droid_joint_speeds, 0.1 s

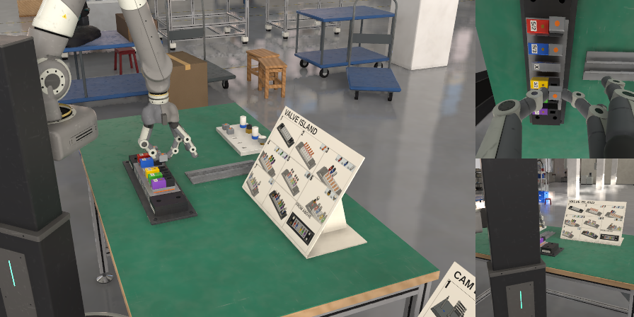R joints 25 23 -10 142 11 18 -7, 334 -184 127, 1 1 -100, 68 -73 0, 19, tips 0 -22 175, 30 95 176, 0 20 178, -30 97 176. Torso joints 865. Base. Camera -970 -951 809, 84 33 -42, 37 -93 0

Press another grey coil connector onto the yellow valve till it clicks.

[-0.04, 0.07, -0.02, -0.02, -0.03, -0.04, -0.01, 0.97, 0.000, 0.000, 0.000, 0.000, 0.000, 0.000, 0.000, 0.000, 0.000, 0.000, 0.000, 0.000, 0.001, 0.000, 0.000, 0.00]
